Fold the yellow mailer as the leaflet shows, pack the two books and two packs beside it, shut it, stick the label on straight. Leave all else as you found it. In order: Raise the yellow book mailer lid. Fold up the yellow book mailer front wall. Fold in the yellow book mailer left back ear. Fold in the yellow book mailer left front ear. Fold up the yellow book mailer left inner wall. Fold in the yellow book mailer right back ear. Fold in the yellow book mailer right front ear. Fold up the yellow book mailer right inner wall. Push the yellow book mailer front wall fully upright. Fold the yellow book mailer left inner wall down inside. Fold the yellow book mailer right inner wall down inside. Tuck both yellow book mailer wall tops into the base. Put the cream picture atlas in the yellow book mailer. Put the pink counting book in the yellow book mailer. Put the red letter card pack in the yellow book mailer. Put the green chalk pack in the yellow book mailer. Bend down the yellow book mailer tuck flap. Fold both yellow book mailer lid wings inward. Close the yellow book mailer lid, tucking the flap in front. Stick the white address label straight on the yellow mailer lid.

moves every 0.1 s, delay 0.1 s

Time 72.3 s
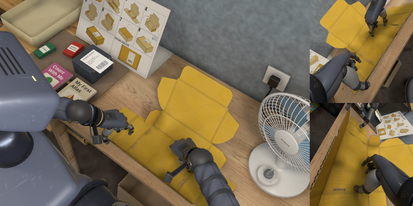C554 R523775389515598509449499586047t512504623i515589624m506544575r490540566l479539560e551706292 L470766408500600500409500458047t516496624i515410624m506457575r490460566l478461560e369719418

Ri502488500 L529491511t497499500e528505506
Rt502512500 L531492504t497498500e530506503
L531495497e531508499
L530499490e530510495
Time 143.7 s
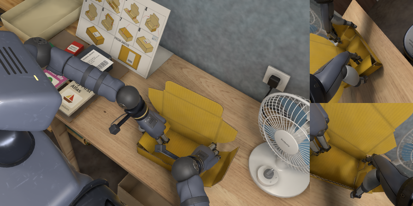C554 R536763380505599510562489578096t515488622i521605624m504616620r488607621l472604603e535722276 L496766408493596529416479550051t515477624i523409625m506412624r490460563l478461557e410694439

R502508501
R502508501t500503501m500493503 Li500503501
R502508501
R502508501t500508503i500499501m500489505r500496500l500498501
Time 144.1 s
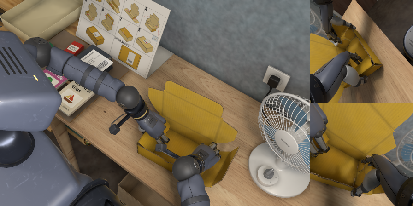C554 R536763380505599510562489578096t515490623i521602625m504613621r488605621l473602604e535722277 L496765408493596529416479550051t515477624i523409625m506412624r490460563l478461557e410694439

R502508501r500494500l500497502 Lm500501500
Lm500503500
Lt501499499m500505500
Lm500505500
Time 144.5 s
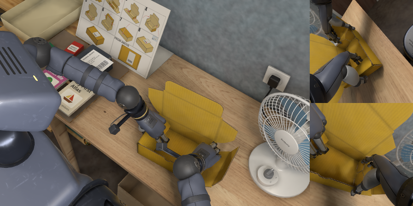C554 R537762381505599510562489578096t515491624i521600626m504610623r488599621l473599605e535722277 L496765408494596529416479550051t515477624i523409626m506413624r490460563l478461557e410694439

Lm500506500
Lm500506499
Li501502500m500506499
Lt500498500m500507498
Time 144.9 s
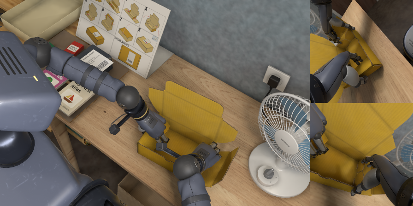C554 R537762381505599510562489578096t515491624i521600626m504610623r488599621l473599605e535722277 L496766408494596529416479550050t515477623i523410626m506415624r490460563l478461557e410694439

L500503502i501501499
L500506503500501500500m500508498
L500507504i500500499
L500507505500501501500t500498500i500499500
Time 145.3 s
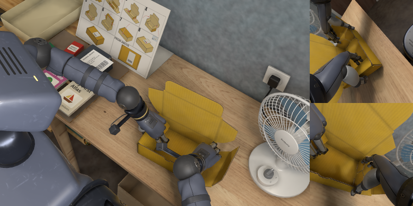C554 R537762381505599510562489578096t515491624i521600626m505610623r488599621l473599605e535722277 L496767408494596529416479551049t515477624i524411625m506416624r490460563l478461557e410695439

L500506504500501501500m500507499
Li499500500
Lt500501500i499503500
L501501501500500500500i500505500
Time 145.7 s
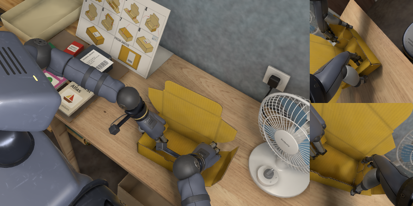C554 R537762381505599510562489578096t516492624i521600626m505611623r488599621l473599605e535722277 L496768409494596529417479552046t515476624i523410625m506419623r490460563l478461557e410695439

Lt500502501m500502502r500500503l500500503
L501502502t500499501i501506501m500499502
L501503502501500501500i500506500m501498501
L501504501501500502500t500497500i500501500
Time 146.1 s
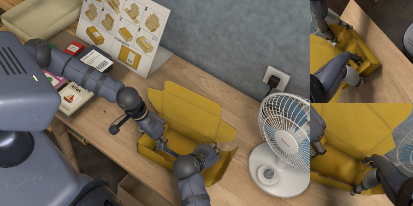C554 R536762381505599510561489578096t516492624i521600626m505611623r488599621l473599605e535722277 L496769409494595529417479552045t515477624i524415625m506419625r490460565l478461559e410695439

L501504501501499502500t500496500m500499500
L500504502
L500505501501500502500t500498499i500502500m500501500
L501505501501500502500t501484495i499511500m500509499r500500498l501500498
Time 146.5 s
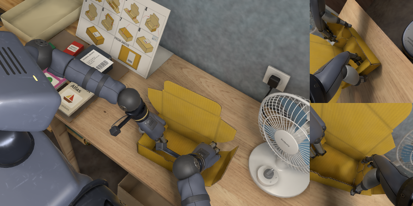C554 R536762381505599510561489578096t517492624i521600626m505611623r488599621l473599605e535722278 L495770410492595530417477551042t515474625i524415625m506418625r490460566l478461560e411696439

L501504501501500502500t503470488i499518498m500516496r500500497
Lt504465484i499520497m499518495l501500497
L502501501t504472487m499511497r500500497
Lt504470485i499514497m500512497l500500498
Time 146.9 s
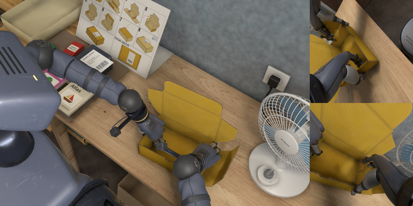C554 R537762381505599510561489578096t514493625i521600626m504612623r488599621l473599605e535722278 L494771410489594532418474550020t516463621i523427624m506429622r490459564l479461558e411696438

Lt504469485i499514497m500512497r500500497l500500498
Rt501504501 Lt503468485i499514497m500512497l500500498
L502501500t503468484r499500497l501499498
Lm500512496l500499498
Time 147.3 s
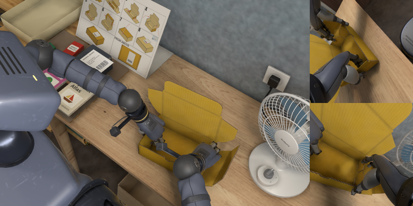C554 R537762381505599510561489578096t514493625i521600626m504612623r488599621l473599605e535722277 L494771410489594532418473550016t516462622i523430624m506431623r490459561l479461555e411696439

Ri500501500 L502502500r500499497l500499498
Rt501503501m500491502 Lm499513495l500499498
L502502500t503471485i498514496r500499498
Rt501504501i500499500
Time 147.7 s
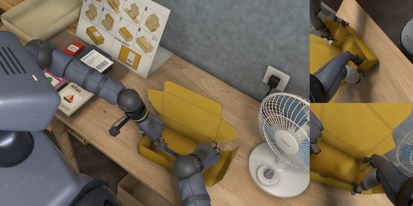C554 R537762381505599510561489578096t515493625i521602626m504612623r488599621l473599605e535722277 L494771410490594532418474550015t516461622i523430625m506431624r490458557l479459552e411696439

Rt501505501m500490503
hold
hold
R500506498
R500502498t500501501i500502500m499491503r500502500l500502499
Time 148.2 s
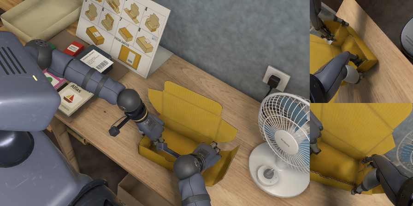C554 R537762381505599510561489578096t515494625i521601626m505612623r488599621l473599605e535722277 L494771410490594532418474550015t515461622i523430625m505431624r490458557l479459552e411696439

R500495497t500495498i500505498m499494501r500507499l499506497e507495502
R499487496t500490496i500508497m500499500r500511498l500506497e508493502
R499477497t500490496l500504497e508493503 Lt503471485i499517495m500516494r500499499l500499499
R498474498l500504497e507493503
